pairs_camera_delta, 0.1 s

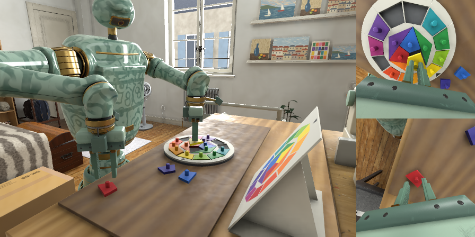R -190 143 563, 1 97 26, 99 -4 13, 32. L 62 68 788, 0 97 26, -6 26 -96, 11. Base. Camera 1143, -1 -96 -26

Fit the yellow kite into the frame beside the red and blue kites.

R: position x=+0 y=+5 z=+1 rotation rx=+0.1 ry=+0.2 rz=+0.0 | L: position x=+1 y=+6 z=+2 grip=-11 | base forward=+0 left=+0 turn_left=+0.0
